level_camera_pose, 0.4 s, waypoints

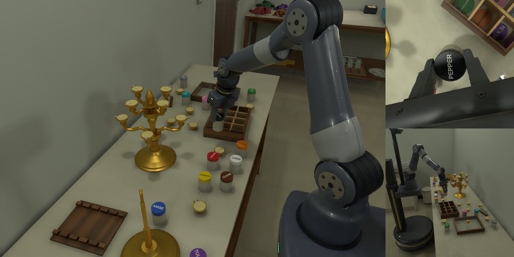R 97 577 920, -13 98 17, 81 1 58, 41. Base. Camera 729, 0 57 82, 100 0 0
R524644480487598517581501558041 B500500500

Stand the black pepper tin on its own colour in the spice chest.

R530645516492598520592500539033
